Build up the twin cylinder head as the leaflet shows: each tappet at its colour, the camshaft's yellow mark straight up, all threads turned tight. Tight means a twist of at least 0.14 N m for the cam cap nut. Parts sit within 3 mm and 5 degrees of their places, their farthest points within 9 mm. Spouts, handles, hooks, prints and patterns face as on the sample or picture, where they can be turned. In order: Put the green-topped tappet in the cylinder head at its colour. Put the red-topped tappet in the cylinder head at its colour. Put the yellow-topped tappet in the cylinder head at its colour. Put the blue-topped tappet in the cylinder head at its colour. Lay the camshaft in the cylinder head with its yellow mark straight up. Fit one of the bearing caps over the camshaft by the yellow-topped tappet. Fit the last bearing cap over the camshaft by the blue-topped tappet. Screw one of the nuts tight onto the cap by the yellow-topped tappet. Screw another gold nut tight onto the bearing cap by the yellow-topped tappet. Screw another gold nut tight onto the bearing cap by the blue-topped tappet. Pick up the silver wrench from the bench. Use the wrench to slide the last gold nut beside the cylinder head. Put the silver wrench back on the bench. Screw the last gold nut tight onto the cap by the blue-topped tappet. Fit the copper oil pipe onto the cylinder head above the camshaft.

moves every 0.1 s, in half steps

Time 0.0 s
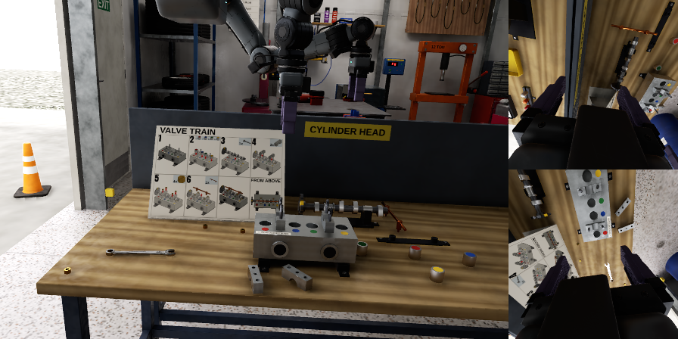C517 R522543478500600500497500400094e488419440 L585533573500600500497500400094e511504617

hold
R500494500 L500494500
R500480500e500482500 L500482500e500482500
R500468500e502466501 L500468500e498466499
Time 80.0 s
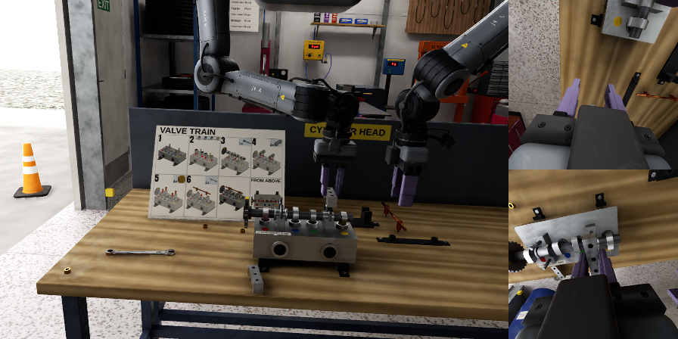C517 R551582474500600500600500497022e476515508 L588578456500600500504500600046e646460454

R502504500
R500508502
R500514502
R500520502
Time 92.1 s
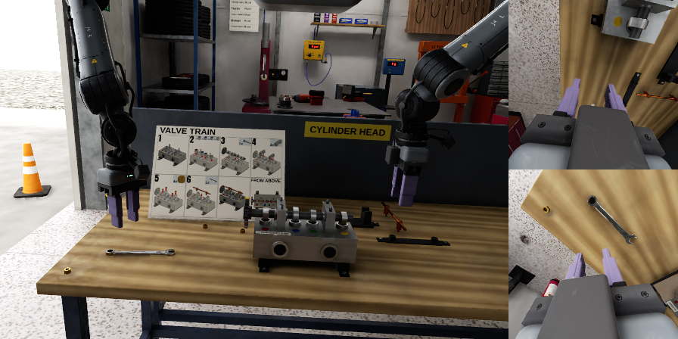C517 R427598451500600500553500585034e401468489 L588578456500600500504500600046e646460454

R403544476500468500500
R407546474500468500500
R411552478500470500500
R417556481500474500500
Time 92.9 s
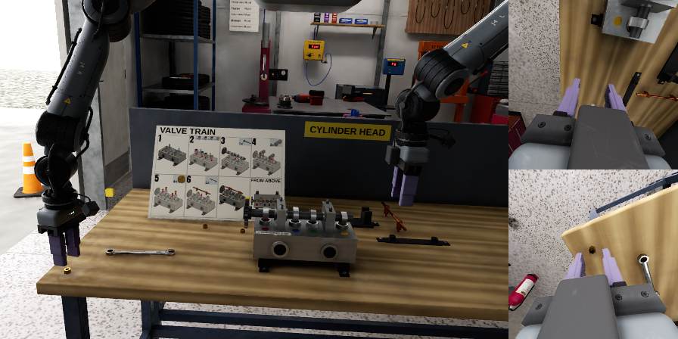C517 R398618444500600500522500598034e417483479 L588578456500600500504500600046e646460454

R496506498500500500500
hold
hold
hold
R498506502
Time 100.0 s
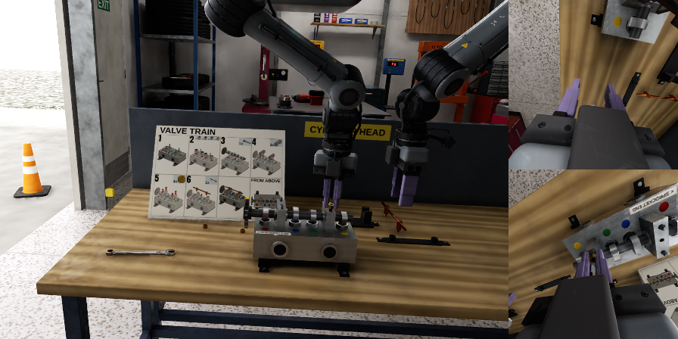C517 R550588468500600500404500529012e490478452 L588578456500600500504500600046e646460454

R500508500
R500504500
hold
hold
R500504500500544500500
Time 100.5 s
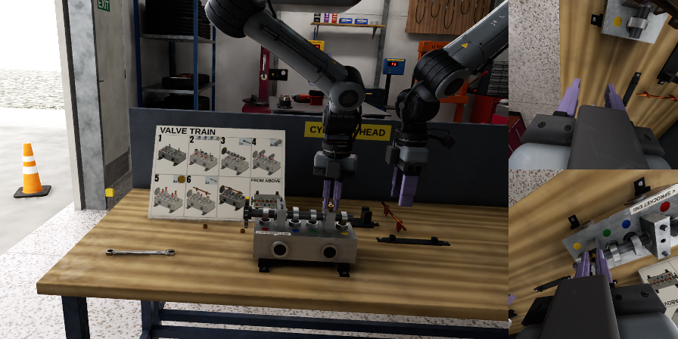C517 R550589468500600500404500529012e490479452 L588578456500600500504500600046e646460454

R500504500500588500500
R500502500500602500500
R500502500500604500500e473544531
R500502500500604500500
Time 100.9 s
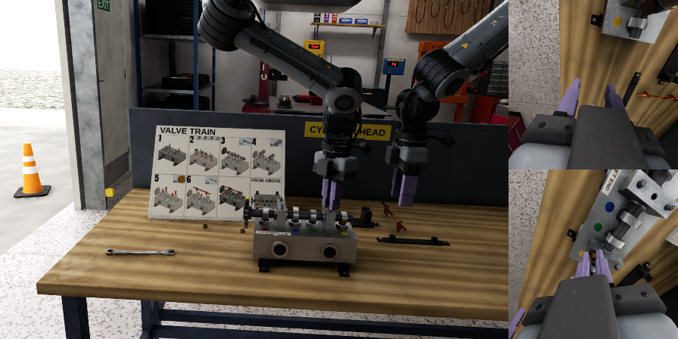C517 R550589468500600500447500585012e485486457 L588578456499600500504500600046e646460454

R500502500500604500500
R500502500500604500500
R500502498500604500500
R500502498500604500500
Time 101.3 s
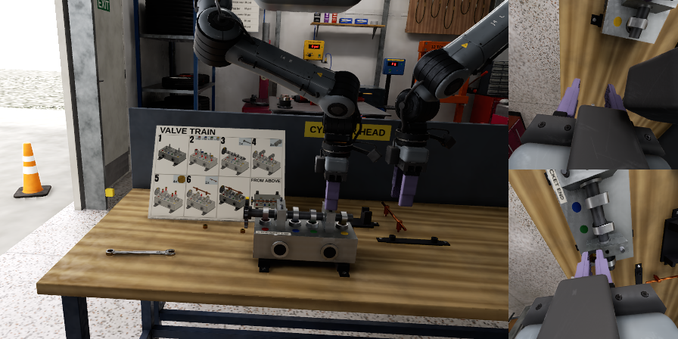C517 R550589468500600500522500598012e480494464 L588578456499600500504500600046e646460454

R500502498500604500500
R500502498500604500500
R500502498500606500500e488536549
R500502498500606500500
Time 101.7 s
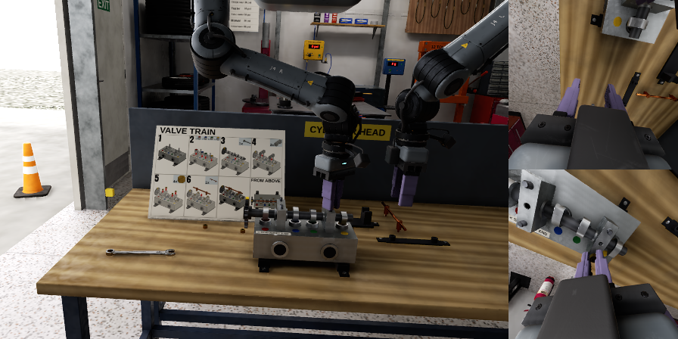C517 R550589468500600500585500553012e478501473 L588578456499600500504500600046e646460454

R500502498500604500500
R500502496500604500500
R500502496500604500500
R500502496500604500500
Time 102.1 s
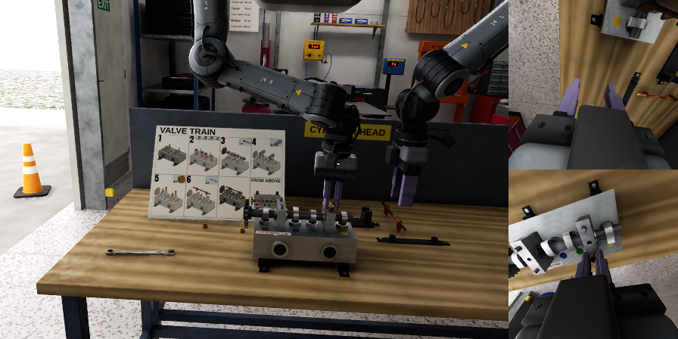C517 R551589468500600500597500477012e476507484 L588578456499600500504500600046e646460454

R500502496500604500500
R498502496500604500500
R498502496500604500500
R498502496500604502500
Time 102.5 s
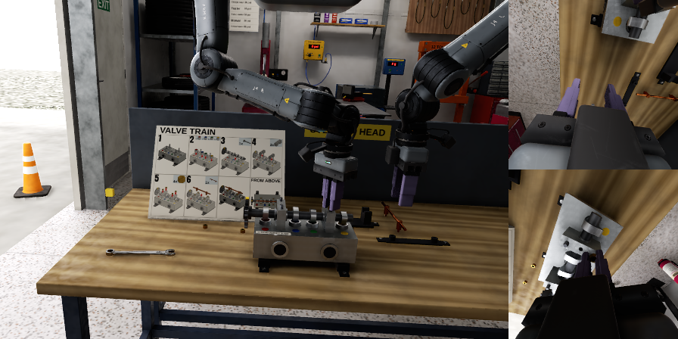C517 R551589468500600500552500415012e476512496 L588578456500600500504500600046e646460454

R498502498500604502500
R498502498500604500500
R498502498500604500500
R498502498500604500500
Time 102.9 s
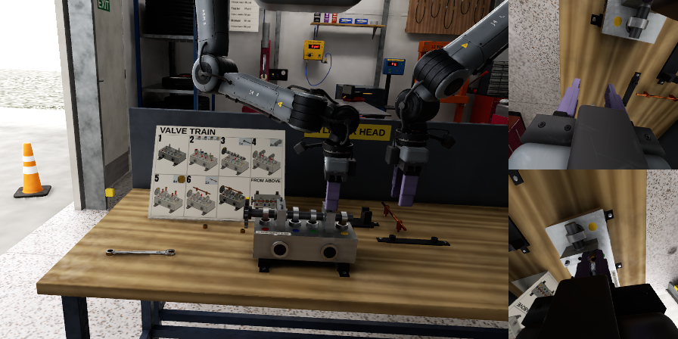C517 R551589468500600500477500403012e475515507 L588578456500600500504500600046e646460454

R498502498500604500500
R498502498500604500500
R498502498500604500500
R498500498500604500500
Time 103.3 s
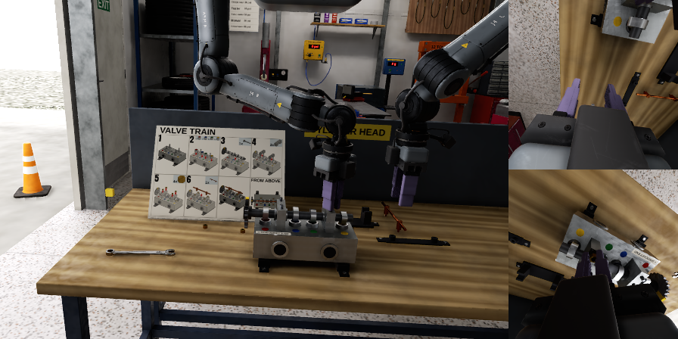C517 R551589468500600500420500440012e475515513 L588578456500600500504500600046e646460454

R498500500500604500500
R498500500500604500500
R498500500500604500500
R498500500500602500500
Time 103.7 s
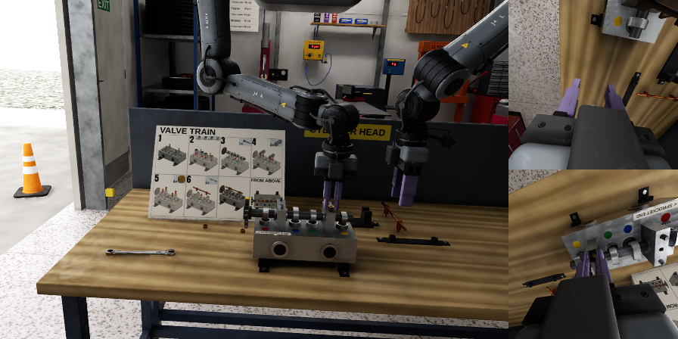C517 R551589468500600500403500525012e477516517 L588578456500600500504500600046e646460454

R500500500500594500500
R500500500500558500500
R500500500500520500500
hold
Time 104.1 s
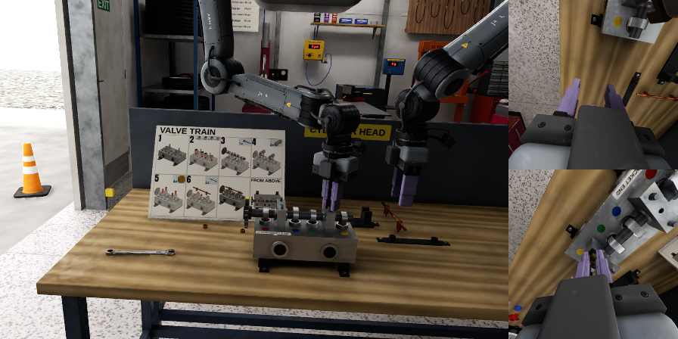C517 R550589468500600500425500566012e479515519 L588578456500600500504500600046e646460454

hold
R500500500500498500510
hold
hold
hold
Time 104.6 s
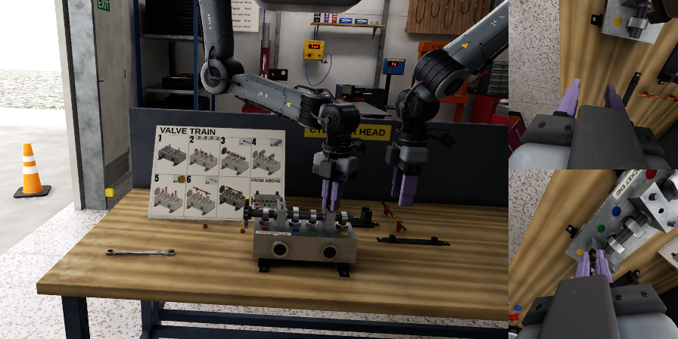C517 R550589468500600500424500565012e479515519 L588578456500600500504500600046e646460454

hold
hold
R500500498500478500500
R500500498500436500500
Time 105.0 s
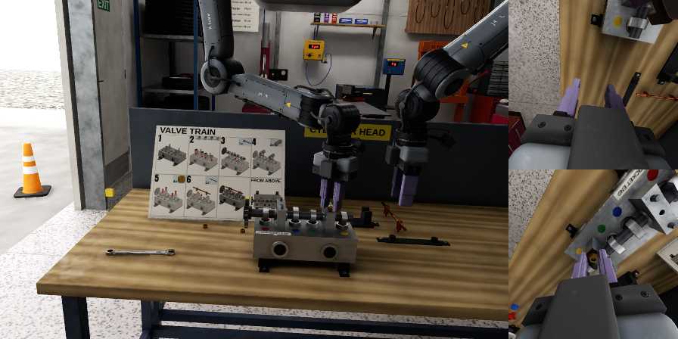C517 R551589468500600500420500560022e479515518 L588578456500600500504500600046e646460454

R498500500500406500500
R500500500500398500500
R500500500500398500500
R500500500502398500500
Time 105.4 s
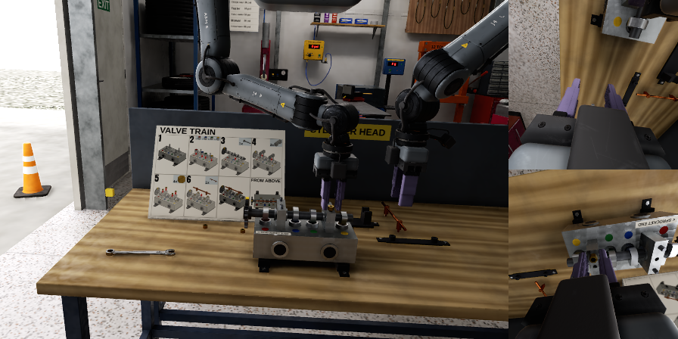C517 R550589468500600499401500489022e476516515 L588578456500600500504500600046e646460454

R500500500502400500500
R502500500500400500500
R500500500500398500500
R500500500502398500500
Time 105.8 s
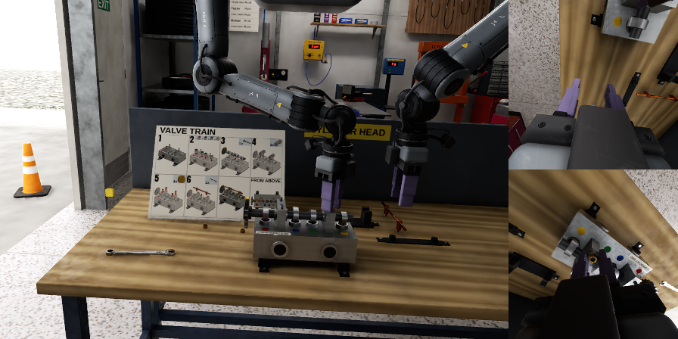C517 R550589468500600499438499422022e475515511 L588578456500600500504500600046e646460454

R500500500502400500500e503496466
R500500500500400500500
R500500500500398500500
R500500500502398500500
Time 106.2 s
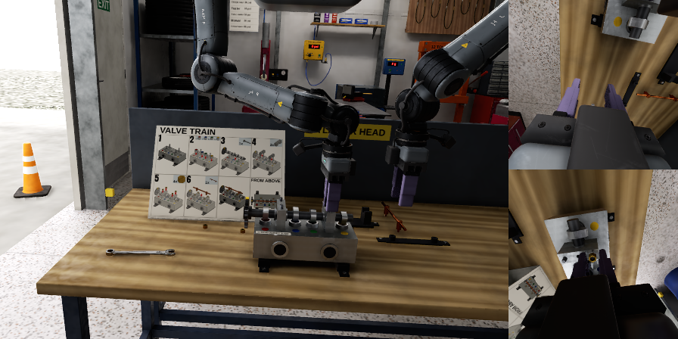C517 R550589468500600499511499401022e475514503 L588578456500600500504500600046e646460454

R502500500502400500500
R500500500500400500500
R500500500500400500500
R500500500500400500500
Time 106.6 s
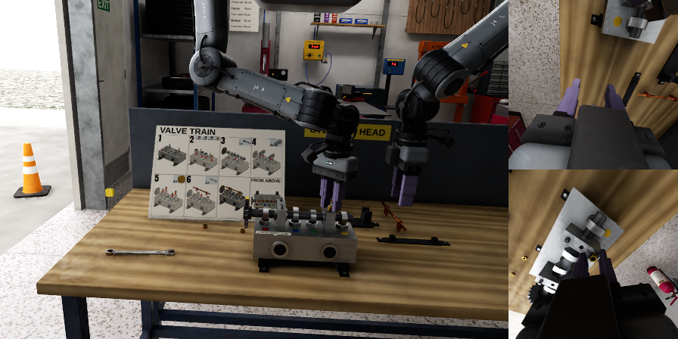C517 R550589468500600499572500430022e476511491 L588578456500600500504500600046e646460454

R500500500502398500500
R498500500502398502500
R500500500500400500500
R502500500500400500500
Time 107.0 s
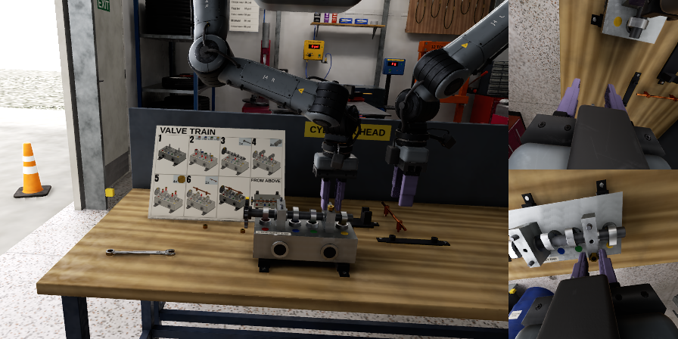C517 R550589468500600500599500511022e476505478 L588578456500600500504500600046e646460454

R500500500500398500500
R502498500502398500500
R500498500502398500500e511472464
R500500500500398500500
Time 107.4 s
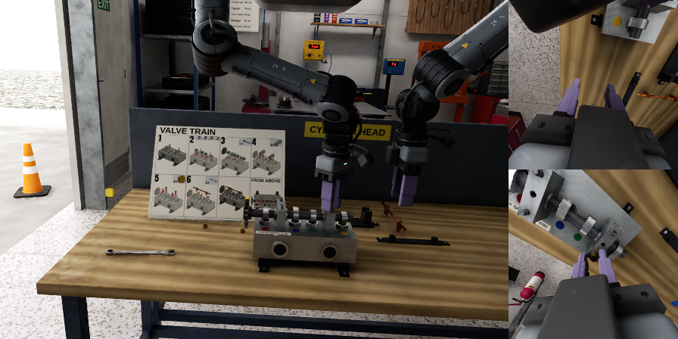C517 R550589468500600500562500578022e479498468 L588578456500600500504500600046e646460454

R500500502500400500500
R502500500500400500500
R502500498502398500500
R500500500502398500500
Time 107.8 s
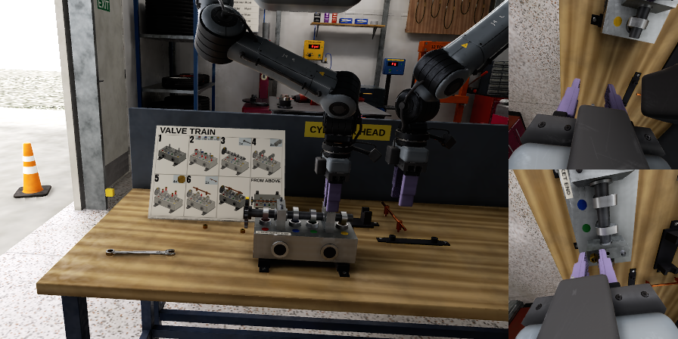C517 R550589468500600500489500599022e483490460 L588578456500600500504500600046e646460454

R500500500500398500500
R500500500500398500500e519468475
R500498500502422500500
R500498502502464500500
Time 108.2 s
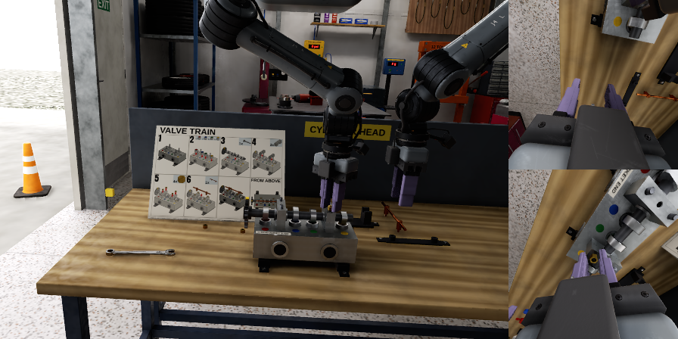C517 R550589468500600500430500572022e487484455 L588578456500600500504500600046e646460454

R500500502500492500500
hold
R500500500500500500478
hold
hold
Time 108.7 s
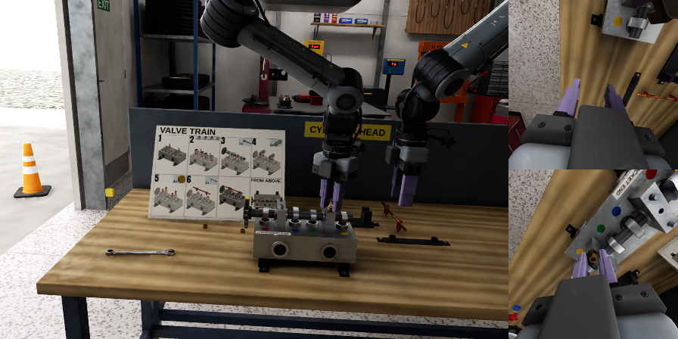C517 R550589468500600500424500565022e487483455 L588578456500600500504500600046e646460454

hold
hold
hold
R500500500500524500500
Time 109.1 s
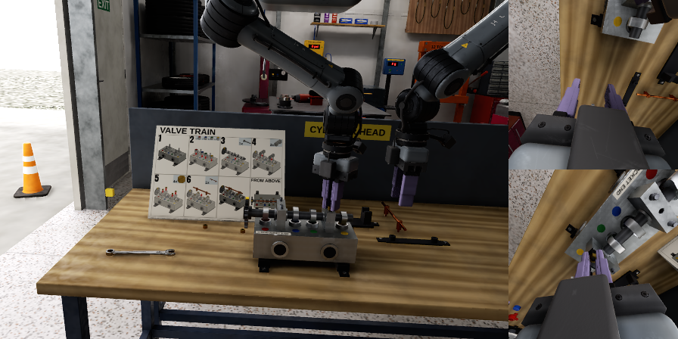C517 R550589468500600500424500565012e487483455 L588578456500600500504500600046e646460454

R500500500500566500500
R500500498500594500500
R500500498500602500500
R500500498500602500500
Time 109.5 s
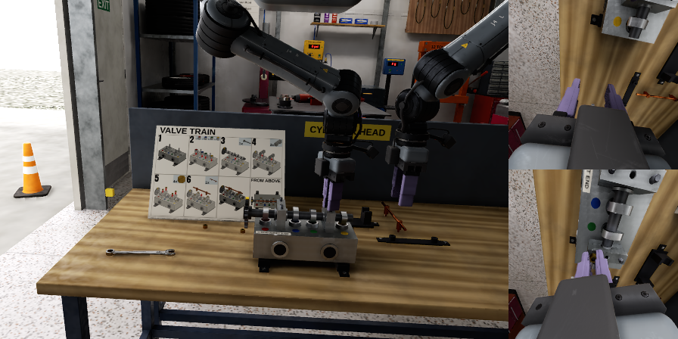C517 R550589468500600500477500597012e483489459 L588578456500600500504500600046e646460454

R500500498500602500500
R500500498500602500500e482538539
R500500498500602500500
R500500498498602500500
